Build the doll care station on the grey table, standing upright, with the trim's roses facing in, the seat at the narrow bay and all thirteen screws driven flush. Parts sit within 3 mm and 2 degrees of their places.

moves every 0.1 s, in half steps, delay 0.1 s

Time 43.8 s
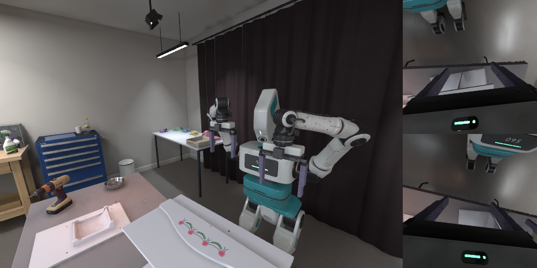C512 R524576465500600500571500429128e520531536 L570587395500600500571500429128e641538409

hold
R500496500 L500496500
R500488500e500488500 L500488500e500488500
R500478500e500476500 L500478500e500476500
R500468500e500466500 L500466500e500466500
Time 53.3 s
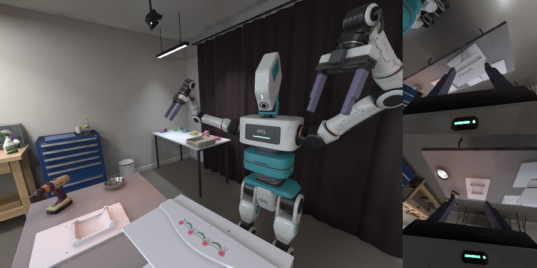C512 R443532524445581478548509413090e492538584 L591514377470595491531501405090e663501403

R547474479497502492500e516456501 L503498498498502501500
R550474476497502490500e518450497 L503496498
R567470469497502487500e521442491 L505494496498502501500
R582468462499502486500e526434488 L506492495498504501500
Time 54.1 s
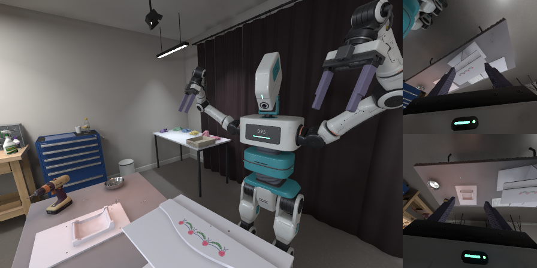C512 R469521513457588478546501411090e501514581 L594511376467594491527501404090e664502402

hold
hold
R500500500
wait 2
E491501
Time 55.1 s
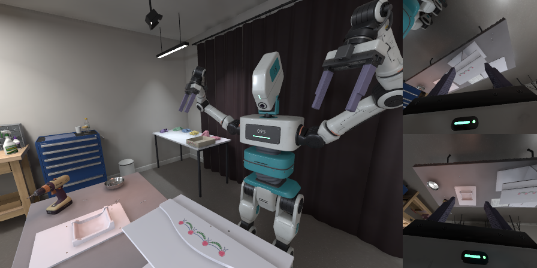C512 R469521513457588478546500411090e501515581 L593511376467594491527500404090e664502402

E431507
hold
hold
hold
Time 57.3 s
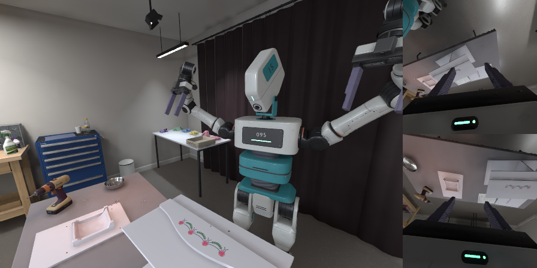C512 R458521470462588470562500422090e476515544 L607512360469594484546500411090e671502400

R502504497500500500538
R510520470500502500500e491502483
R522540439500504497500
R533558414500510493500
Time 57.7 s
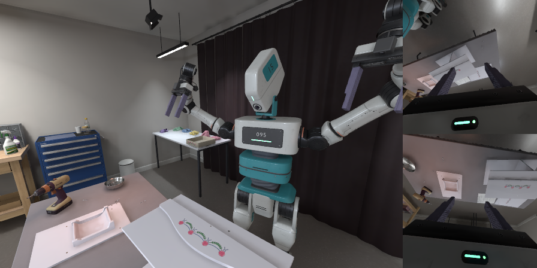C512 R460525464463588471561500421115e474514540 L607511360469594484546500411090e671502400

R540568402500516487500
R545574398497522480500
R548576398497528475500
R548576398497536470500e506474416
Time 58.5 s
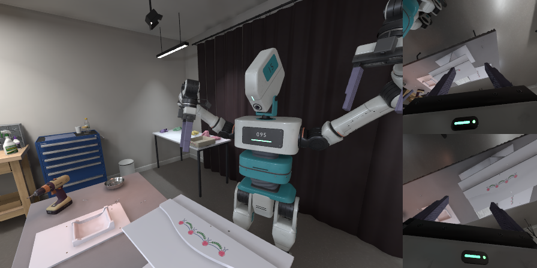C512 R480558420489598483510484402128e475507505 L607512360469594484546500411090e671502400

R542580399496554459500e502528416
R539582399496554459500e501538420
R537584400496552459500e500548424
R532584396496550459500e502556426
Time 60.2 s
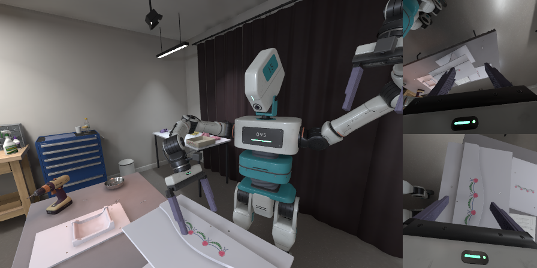C512 R495600371532590470431500427128e480533466 L607512360469594484546500411090e671502400

R500544497
R498550499
R498542499
R501534498
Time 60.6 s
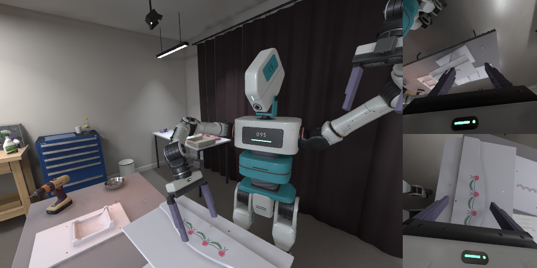C512 R495607371531590470431500427128e479537466 L607512360469594484546500411090e671502400

R500526500
R500514500
hold
R500500500500500500460
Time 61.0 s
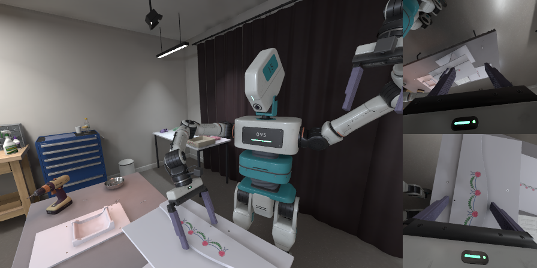C512 R495613371532590470431500427128e479540465 L607512360469594484546500411090e671502400

R500500500500500500460
R500500500500500500460
hold
R500500500500500500460
R500500500500500500490
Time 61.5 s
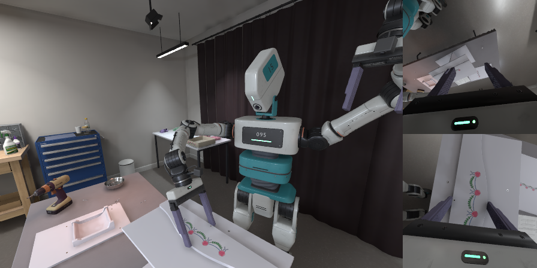C512 R495613371532590470431500427107e479540465 L607512360469594484546500411090e671502400

R500500500500500500490
R500500500500500500490
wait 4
R500468500
R500436503502502501500e508460503
R494426518508508503500
R491440538516514502500
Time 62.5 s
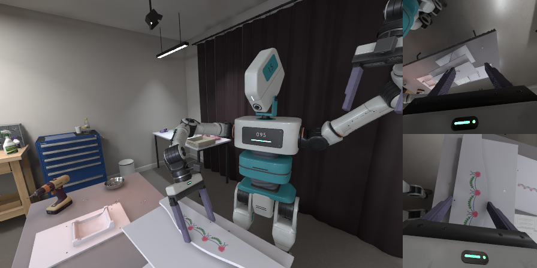C512 R495604371530591471430500428107e480533466 L606512360469594484546500411090e671502400

R486458545517518501500
R486474542516516502500
R492488527512508501500
hold
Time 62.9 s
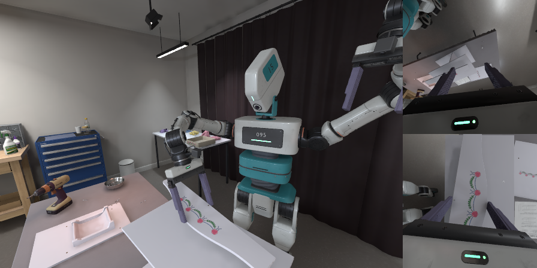C512 R492596380525594478422507437107e480527470 L606511360469594484546500411090e671502400

hold
R500500500
B499500499
B492500489
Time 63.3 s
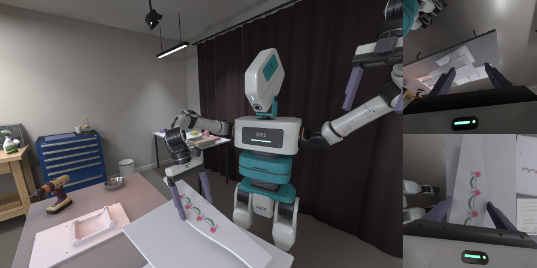C512 R492596381526594480422508438107e480527470 L607512360469594484546500411090e671502400

B482500474
R499496504498502499500 L499498504 B475501463
B476501466
B485500480
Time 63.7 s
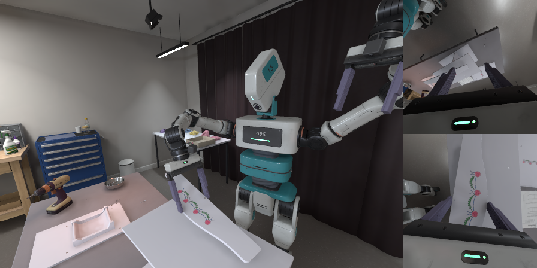C512 R489597393524594478418508443107e482527483 L601512365468594487539500408090e668502401

R503500495 L503502495
hold
R499500497 L499502497
hold
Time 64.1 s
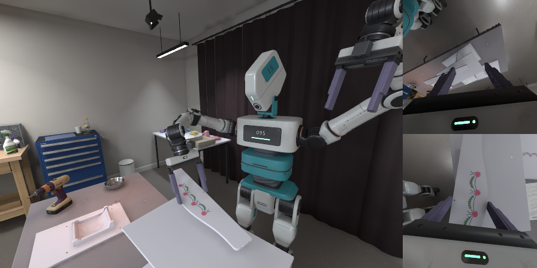C512 R488597400524594477416508446107e484527490 L599512368468594488536500407090e667502401

hold
hold
hold
E496500
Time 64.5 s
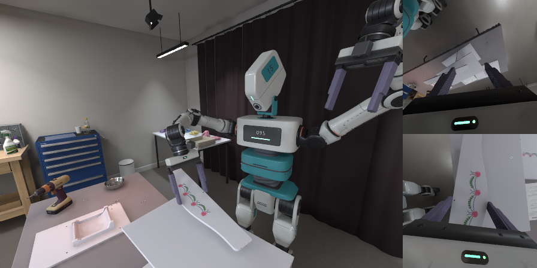C512 R488596400524594476416508446107e484527490 L599511368468594488536500407090e667502401

E478498
E448496
E414494
E387493
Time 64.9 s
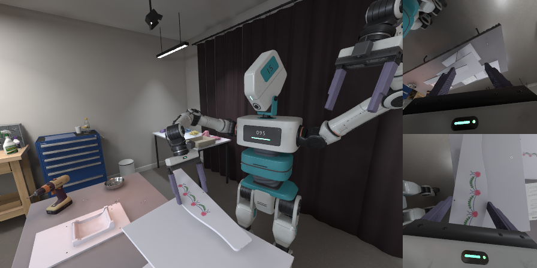C512 R488596400524594476416508446107e484527490 L599512368468594488536500407090e667502401

E372492
E373492
E389493
E419495
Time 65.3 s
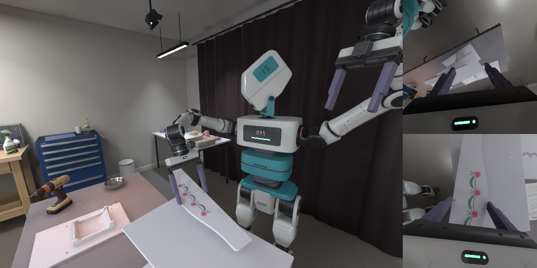C512 R488596400524594476416508446107e484527490 L599512368468594488536500407090e667502401

hold
hold
hold
hold
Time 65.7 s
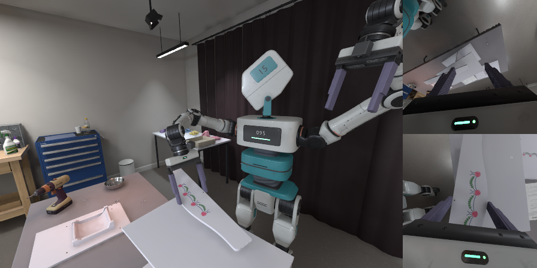C512 R488596400524594476416508446107e484527490 L599512368468594488536500407090e667502401

hold
hold
hold
R490504537499484498500
R478510577499466498500
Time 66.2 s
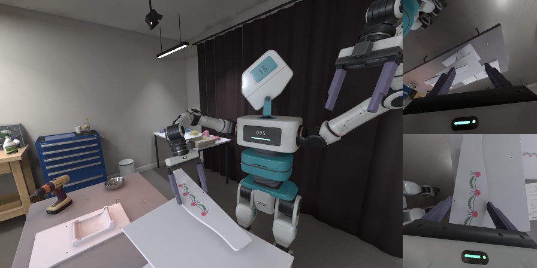C512 R488597400524594477417508445107e484527490 L599512368468594488536500407090e667502401

R467514608501454496500
R462516623501448496500e462516574
R457520629501448496500e468514579
R458520631501450496500e474516579
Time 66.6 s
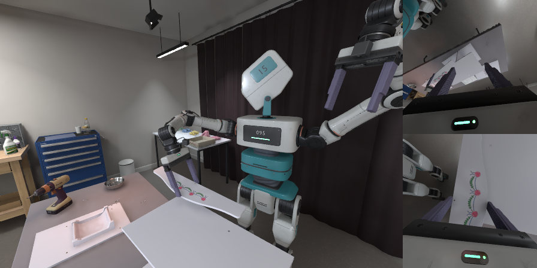C512 R480600425533593487442509419107e476531504 L599511368468594488536500407090e667502401

R455522629503452497500e480520572
R453522628503456497500e484522571
R453524628501458497500e488518570
R452526626501458497500e494516568
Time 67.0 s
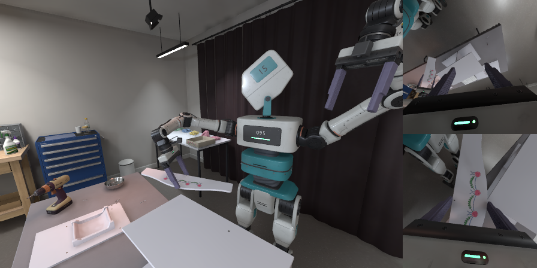C512 R470605453538593500475510404107e471535521 L599511368468594488536500407090e667502401

R450528625501460497500e496518563
R447530624501462497500e499518559
R445532622501464497500
R444534621501466497500
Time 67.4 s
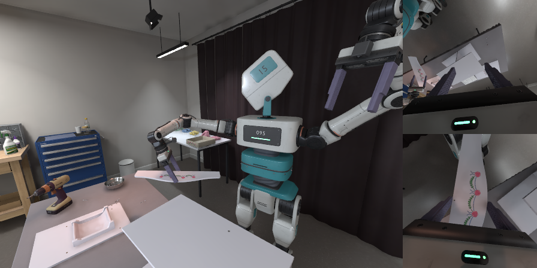C512 R459612480538592511505510401107e470539536 L599512368468594488536500407090e667502401

R444536621502464499500
R441540617502464499500
R438542614503462497500e504516524
R435546613503460497500e504514518
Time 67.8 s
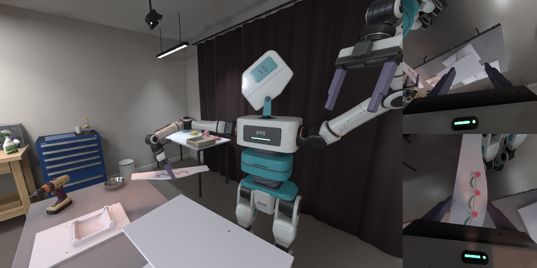C512 R446621506535591522533510406107e471544547 L599511368468594488536500407090e667502401

R431550608502456499500e502514512
R428554605500450500500e498522507
R426558599501444497500e497530499
R425560589501438497500
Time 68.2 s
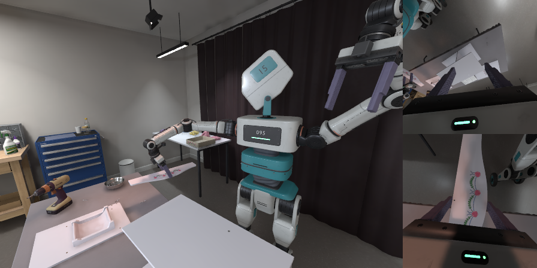C512 R429634532526590535569508428107e471550549 L599511368468594488536500407090e667502401

R428558573501434497500
R435554558502434499500
R441550543502434499500
R446546533501434497500
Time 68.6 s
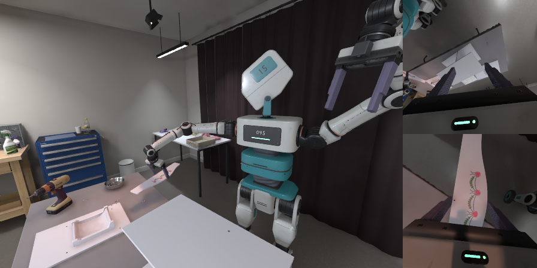C512 R417645545511589543593506464107e471554548 L599511368468594488536500407090e667502401

R451542523501434496500
R453540518501434496500
R458538512499434496500
R462536507499436496500
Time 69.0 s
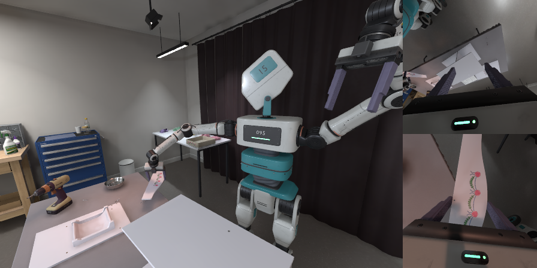C512 R406655551491589544599502514107e471558550 L599511368468594488536500407090e667502401

R467532503501440497500
R471526501501446497500
R479518501499458498500
R485512499499470498500
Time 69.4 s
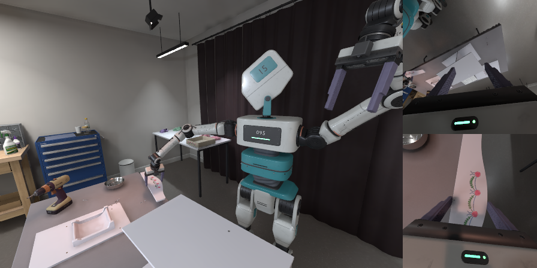C512 R399662551475590536581500558107e473560555 L599512368468594488536500407090e667502401

R493506498500484500500
R497500499
hold
hold
hold
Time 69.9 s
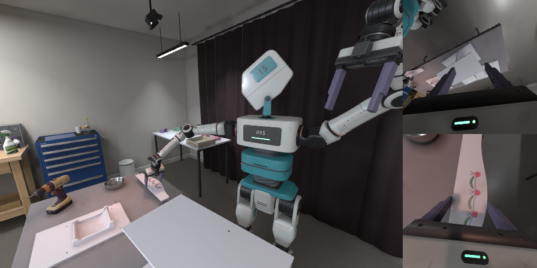C512 R398663551472590534577500564107e473560555 L599511368468594488536500407090e667502401

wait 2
R499516498502500499500
R499532498
R499536498502500499500
R499530498
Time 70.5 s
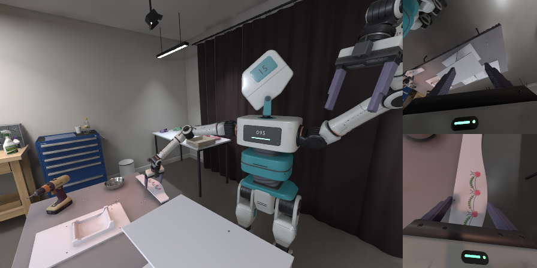C512 R398667551473590534577499564107e472562552 L599511368468594488536500407090e667502401

R500524500
R500518500500500500521
R500510500
hold
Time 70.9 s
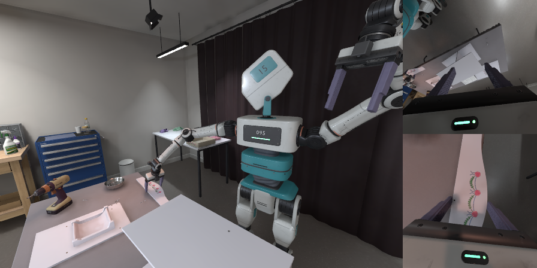C512 R398673551473590535577498563107e472566548 L599511368468594488536500407090e667502401

hold
hold
hold
R500472500
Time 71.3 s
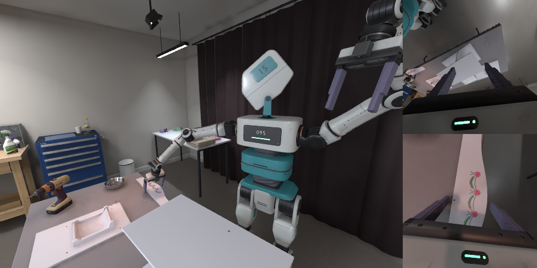C512 R398673551473590534577499563128e472566548 L599512368468594488536500407090e667502401

R501440497
R508420487488494502500
R515414470473486507500
R523414456460478514500
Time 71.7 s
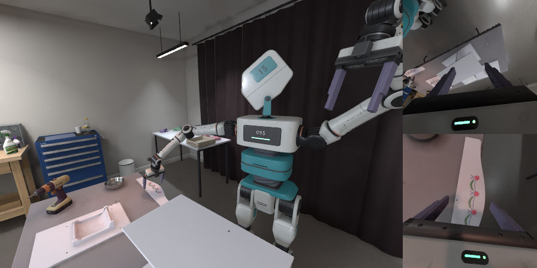C512 R399660548471591528575504566128e476557564 L599512368468594488536500407090e667502401

R527416442453472516500
R531414437448470516500
R531414437446472516500e587508589
R529418443450474515500
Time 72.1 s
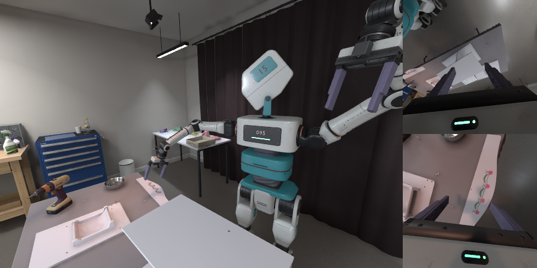C512 R404643538459591494561532573128e489555582 L599511368468594488536500407090e667502401

R527428450456476513500
R521442461466480512500
R516458471475486508500
R507478485487494505500
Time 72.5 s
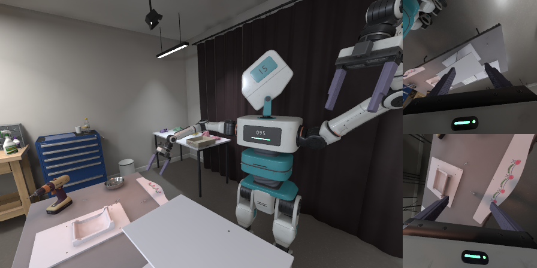C512 R410627528454579458543561567128e503558594 L599511368468594488536500407090e667502401

R502494495
hold
hold
B500500501
B500500508
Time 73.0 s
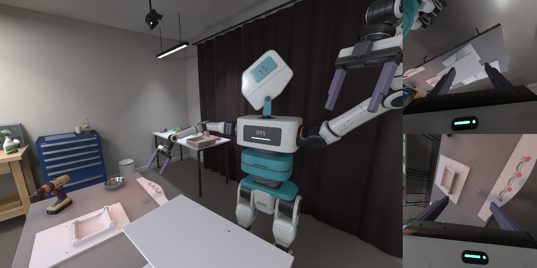C512 R411624525454575453540565564128e505559595 L599512368468594488536500407090e667502401

B500500521
R499500498 L502500499 B500500536
R501500496500498500500 B500500549
B500500559
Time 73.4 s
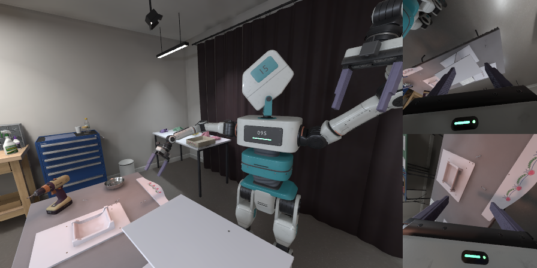C512 R409625514457575450536565567128e500559589 L607511368469594486542500409090e673502405

R500500498 L502500500 B500500567
B500500571
B500500571
B500500569
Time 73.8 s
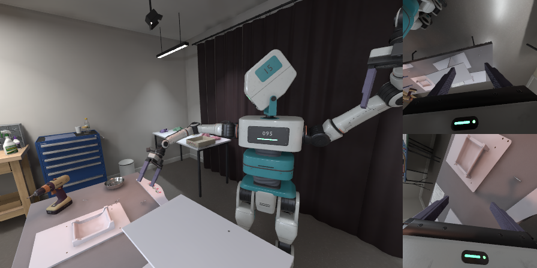C512 R411624470470575441520565573128e480559561 L637511373472594479561500421090e695502427

L500500502 B500500563
B500500554
B500500542
R500500502 L498500500 B500500529
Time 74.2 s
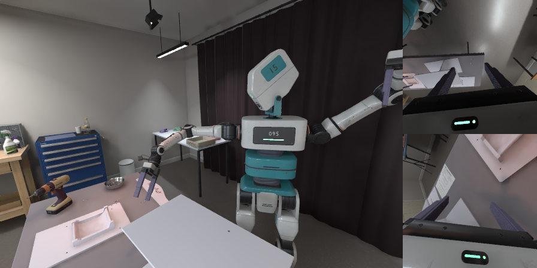C512 R419624439480575437508565576128e473559543 L658512381476594475573500432090e704502441

R499500504 B500500514
R499500504 L496500497
hold
L498500500
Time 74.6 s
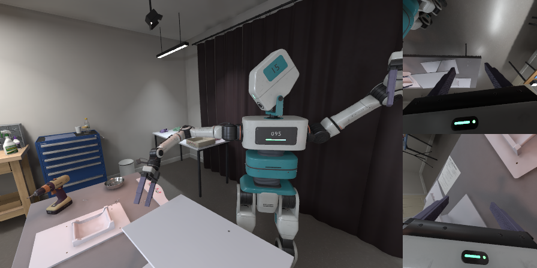C512 R422624430483575436503565576128e471559537 L664512384478594474577500436090e707502446

R500500500
hold
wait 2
E512502
E538505
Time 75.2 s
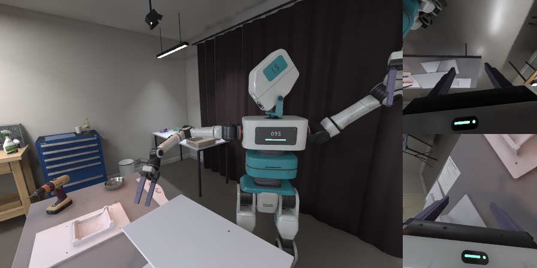C512 R422625430483575436503565576128e471559537 L663512384478594474577500436090e707502446

E571510
E599514
E612516
E606515
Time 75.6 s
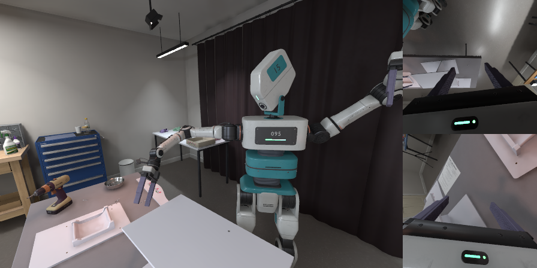C512 R422625430483575436503565576128e471559537 L663512384478594474577500436090e707502446

E580511
E547507
hold
hold
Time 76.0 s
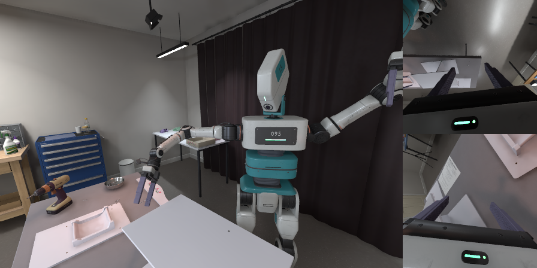C512 R422625430483575436503565576128e471559537 L663512384478594474577500436090e707502446

hold
hold
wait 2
R470490484500504508460
R438480467498510518460
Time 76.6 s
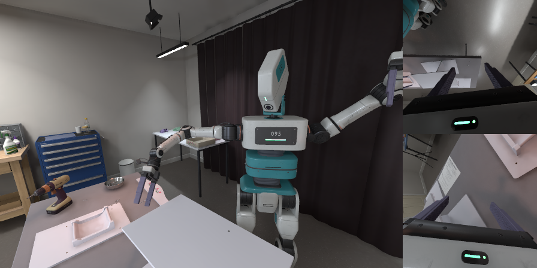C512 R422625430483575436503565576128e471559537 L663512384478594474577500436090e707502446

R421472442492510526460
R418464421487508531500
R438464411482504527460
R464468409478500523460
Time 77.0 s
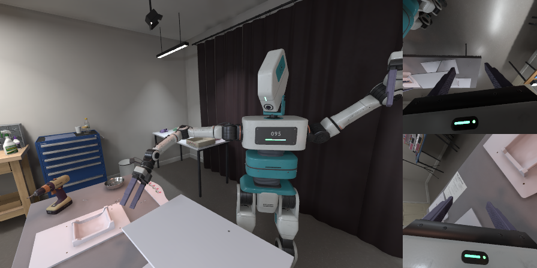C512 R407619418467567434496569572092e466557527 L663512384478594474577500436090e707502446

R481476425479496519466
R490482444485496513500
R494490470491498508500
hold
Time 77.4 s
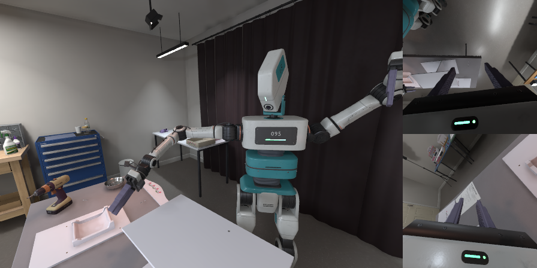C512 R402613402460552425485577562040e463555516 L663512384478594474577500436090e707502446

hold
hold
R506500486493496501500
R511498471484494501500
